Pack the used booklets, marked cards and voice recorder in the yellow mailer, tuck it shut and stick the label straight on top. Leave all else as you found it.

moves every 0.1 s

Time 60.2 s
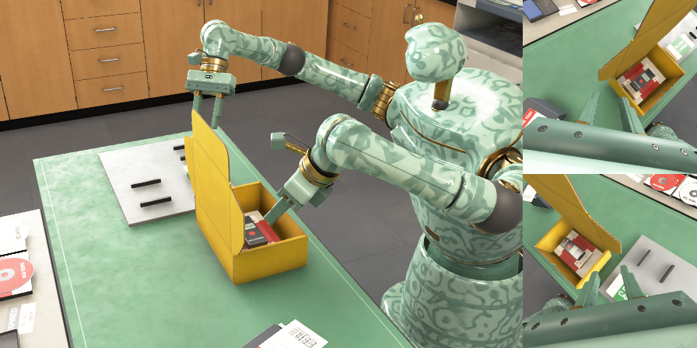C530 R463654568485582445404500527038e519638648 L504654477448582525544500590036e601639461

R467505476499501501496 L464502489499500501497
R479510479 L473507498
R490517481499501501493 L481516505500500501493
R497520483 L486520508
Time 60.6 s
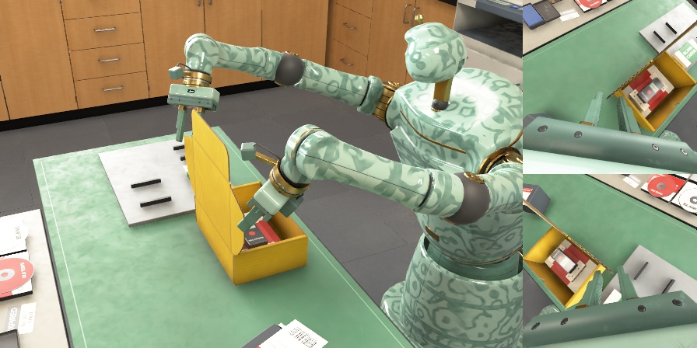C530 R455659560484582445404500528027e517640633 L494658476448582526545500589027e590640469

R501518486500501500493 L490518509500499500493
R505513491500502500500 L496513510499497500500
R508508495500505500494 L501508509499495500494
R511504500500507500500 L507504507500492500500
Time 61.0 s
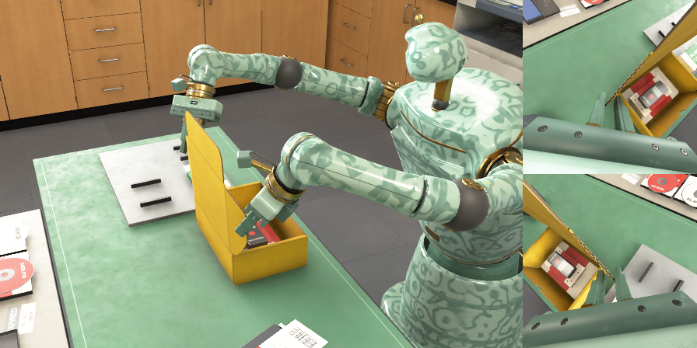C530 R457664556481582445405500532016e516643634 L492664480447582523541501591016e590643469

R512504500501509500492 L508504508501491500492
R513503500501510500492 L509503510500490499492
R513503500501511500494 L509503509500489499494
R514503499501512500495 L508503511500488499495
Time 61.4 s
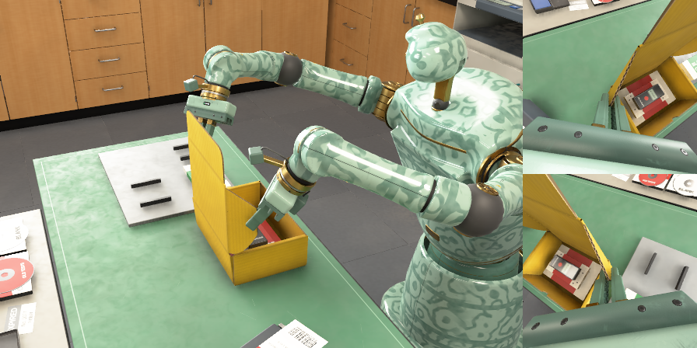C530 R463665556473582449411500546006e517643641 L497664485444581516526499597006e594643465

R512503498501513500500 L507503510499487499500
R512503496501514500500 L506503512499486499500
R513503495501515500500e503490500 L504503513499485499500
R512503493501518500500 L503503513499482500500
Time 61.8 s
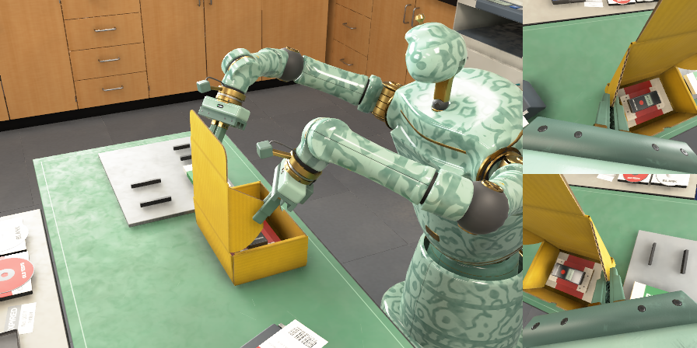C530 R468665554464581454421500561003e517640643 L499664489442581505509500600003e596641464

R511503492500520501500 L502503513499480501500
R510503492499521501500 L501503513499479502500
R510504492499521502500 L501503512499479503500
R510505493497520504500 L501505511499480505500
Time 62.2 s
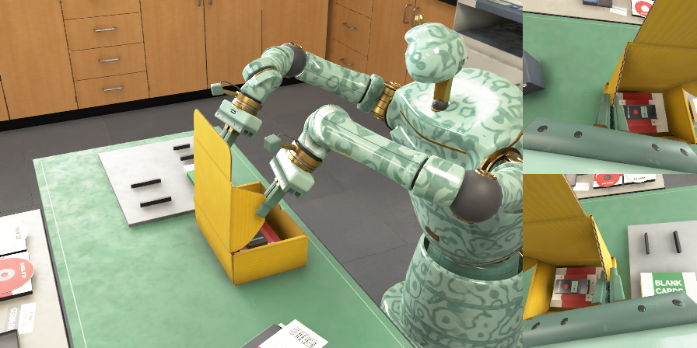C530 R473665552450579466443499582003e519636639 L500665495440579486479501598003e594638467

R511507494495518507500 L502507510498482508500
R510509497495514509500 L504509509496486510500
R510511499494509511500 L505510507495490512500
R509513501494504513500 L506512504494495514500
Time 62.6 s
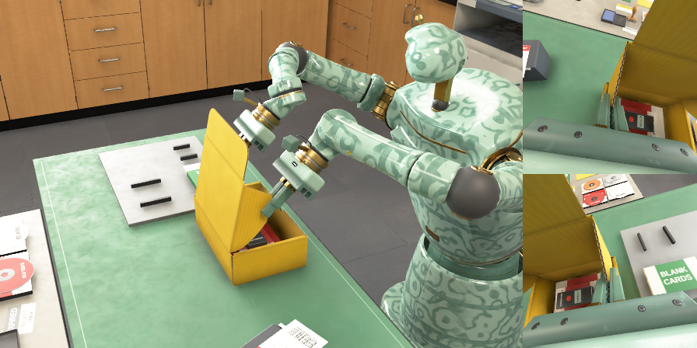C530 R477668550432568472462500592003e519634638 L502668499433568470458500591003e593637469

R508515503494500515500 L508514502493499515500
R507515504494499515500 L508515502492501515500e508505491
R507514504494499514500 L508513502493501514500e506497497
R505509503496499509500 L505508501495500508500e502495501
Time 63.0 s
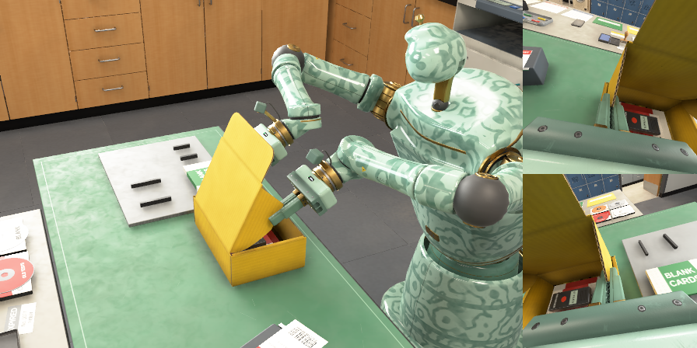C530 R481673552419548466461501592003e518638642 L505673501419547464459499591003e596638465

L502503500498500502500e500498501
L500501499e500498501
Le500498501
hold
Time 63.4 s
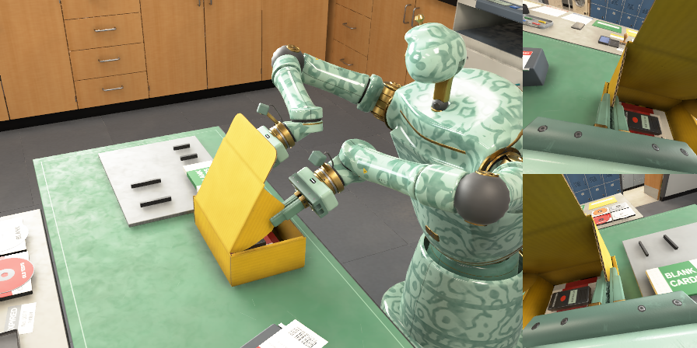C530 R482674552418545464461501592003e518638642 L506674501418545464459499591003e596637465

L500501500500499499519
hold
L499500500500500500500
hold
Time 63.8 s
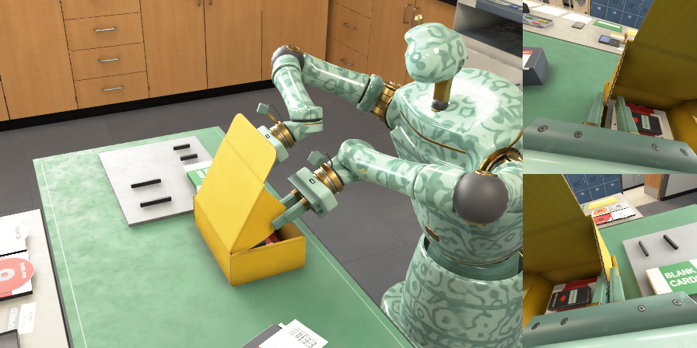C530 R482674552418545464461501592003e518638642 L506674501419545464459499591022e596637466

L503498500
L514491506499500500500
L526483512498502498509
L531474516492507494500
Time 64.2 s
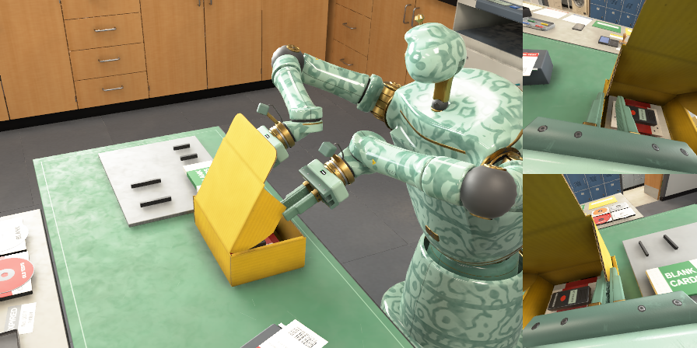C530 R482674552418545464460501592003e518638642 L513669504419546465462503592022e599634465

L531468517485513490516
L526464517481516487500
L519462516479518485523
L510460514479518485500
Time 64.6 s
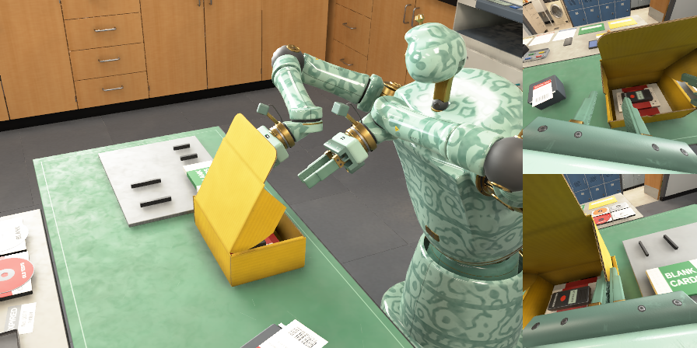C530 R482674552418545464460501592003e518638642 L522656511420551469484531594045e607622468

L502460511479518486507e504486509
L496460509479518486500e493495508
L491462507479518485507e487497511
L486463506479518486500e484495516
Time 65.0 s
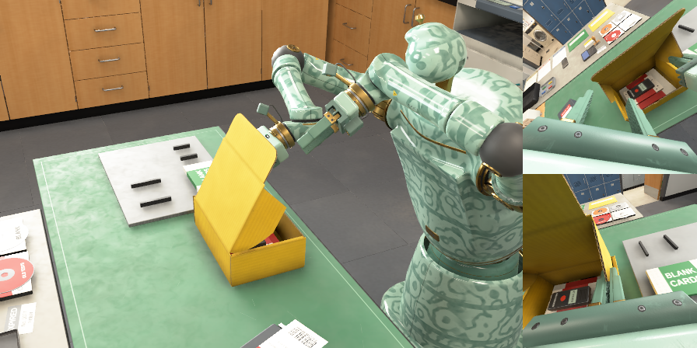C530 R482674552418545464461501592003e518638642 L520637515425560473521562576059e606617472

L481466504479518486507e483492520
L473470501479518486500e483489525
L466474498479518487506
L459478495480517488500
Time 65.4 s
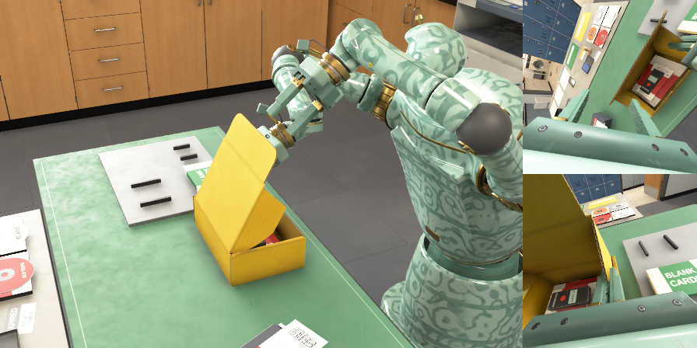C530 R482674552418545464461501592003e518638642 L510626515430566472549572549072e598613483

L458480494482516489500
L473488496488510494500
L490496498
hold
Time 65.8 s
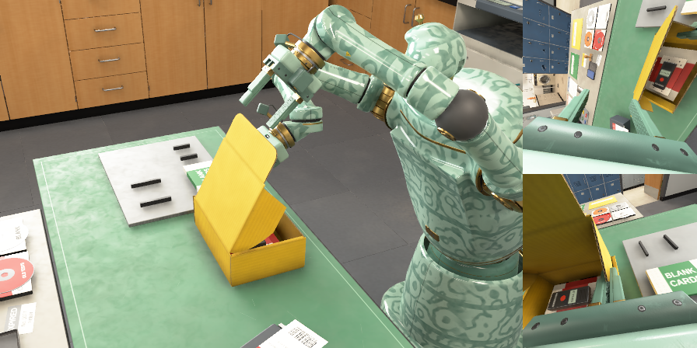C530 R482674552418545464461501592003e518638642 L498620514433568471562573528072e591611494

hold
L500499500500500500500
hold
L493507498
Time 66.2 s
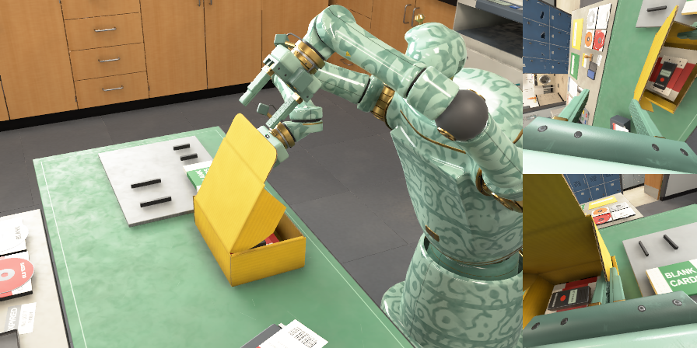C530 R482674552418545464460501592003e518638642 L498620514433568471562573528072e591611494

L481521495500501499500
L483527497501501498500
L499523502501501498500
L513518505501500497500
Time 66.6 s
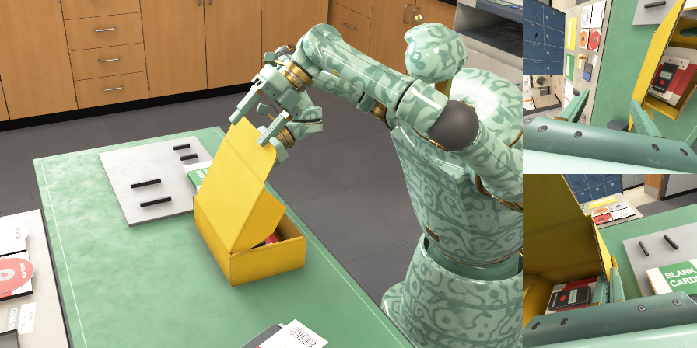C530 R482674552418545464460501592003e518638642 L494631513435570472565571528072e588616493

L516519507502500494500
L513522506504500491500
L509526504505500489500
L505529502505500488500
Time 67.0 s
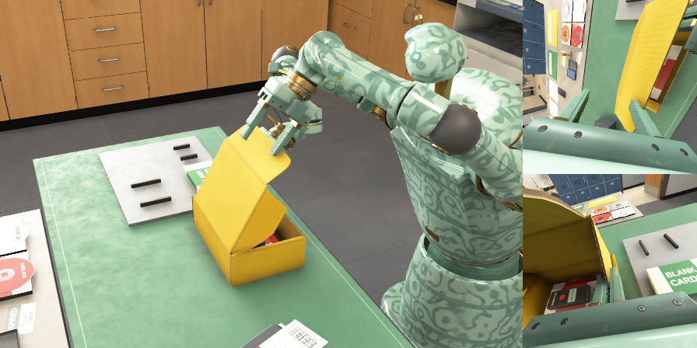C530 R481675552418546464460501592003e518639642 L499639516445580477573560532071e588617490

L500530499505500488500
L496530498505500488500
L495529498504500489500
L493524497503500491500
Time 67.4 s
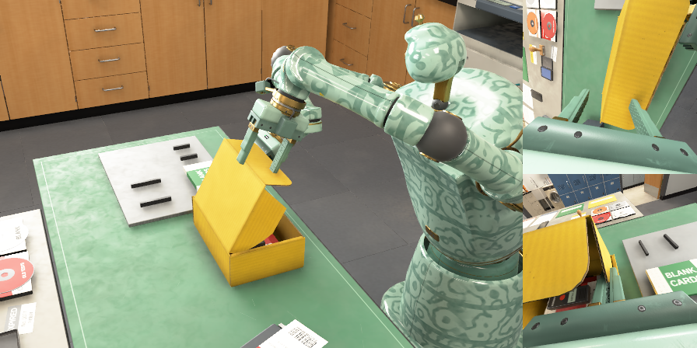C530 R481674552418546465460501592003e518638642 L498651515460590483583544535072e583621492

L489518495503500492500
L489513495502500496494
L491510497
L495507498500500502485
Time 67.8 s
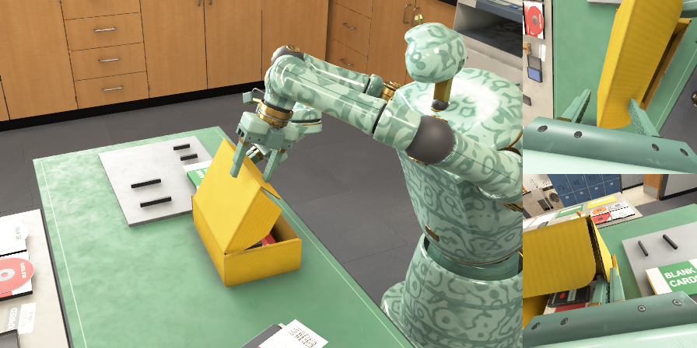C530 R481674552418545465461500592003e518638642 L494656513465593485585538536053e579625496

L498506500
L499505500500500500481
L501506501
R506497502500499500514 L502506501500500498492
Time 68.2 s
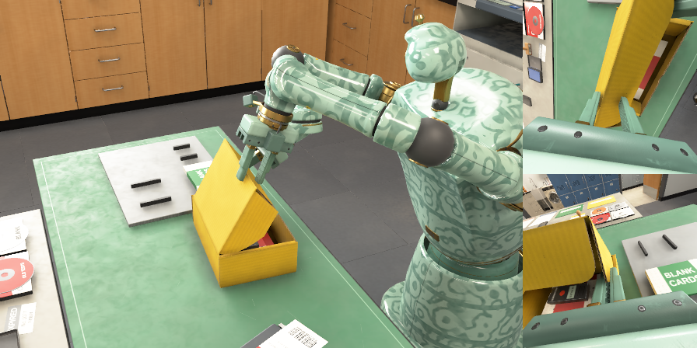C530 R481674552418545465461500592004e518638642 L494657513464592485585539536034e579625495

R513492507 L501505501501500497500
R524483513 L501505502
R536479519 L502505502
R539477524500500499506 L506508503499499503500
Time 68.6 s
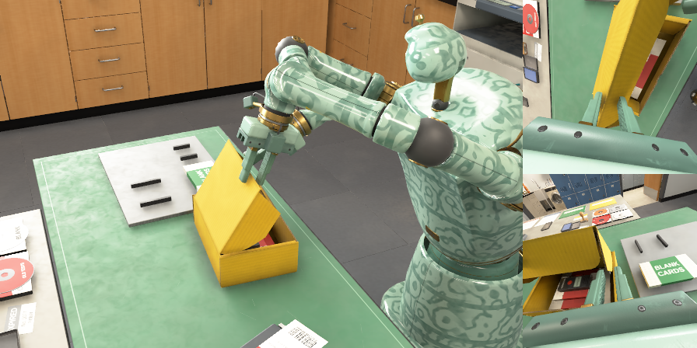C530 R494667558418545464460500592024e521633646 L496658514466593485586537536029e579626495

R534479528e515479524 L511512504497499509496
R519484534500500500507e514490533 L514517506495500513510
R502490540 L516522507493500517500
R487495543501498498510 L516525508491500519500
